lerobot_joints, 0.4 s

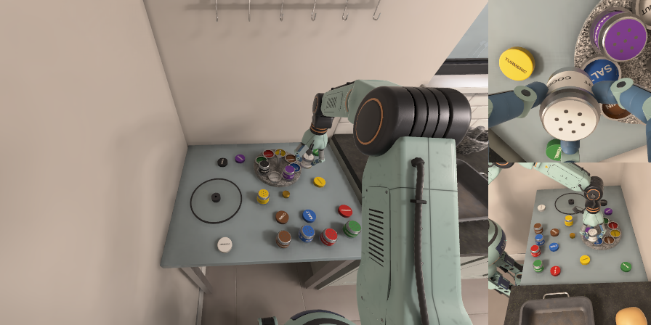R joints 8 39 77 0 57 -38, 583 -80 124, 1 -1 -100, 87 50 0, 43, tips 0 -29 145, 26 15 145, -25 15 145. Torso joints 300. Base. Camera 50 207 692, 68 -2 -74, -3 -100 0
{"j1.pos": 7.5, "j2.pos": 38.7, "j3.pos": 77.4, "j4.pos": 0.2, "j5.pos": 57.4, "j6.pos": -37.7, "grip.pos": 30, "thumb_x.pos": 0.0, "thumb_y.pos": -28.9, "thumb_z.pos": 145.4, "index_x.pos": 25.6, "index_y.pos": 14.9, "index_z.pos": 145.4, "middle_x.pos": -25.2, "middle_y.pos": 15.2, "middle_z.pos": 145.3, "t1.pos": 300.3, "forward.pos": 0.0, "left.pos": 0.0, "turn_left.pos": 0.0}

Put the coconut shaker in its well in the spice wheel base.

{"j1.pos": -1.5, "j2.pos": 34.4, "j3.pos": 81.6, "j4.pos": -1.0, "j5.pos": 57.6, "j6.pos": -27.6, "grip.pos": 20, "thumb_x.pos": 0.0, "thumb_y.pos": 0.7, "thumb_z.pos": 131.0, "index_x.pos": -9.6, "index_y.pos": -5.1, "index_z.pos": 122.7, "middle_x.pos": 10.3, "middle_y.pos": -5.9, "middle_z.pos": 121.6, "t1.pos": 300.4, "forward.pos": -0.1, "left.pos": 0.0, "turn_left.pos": 0.0}
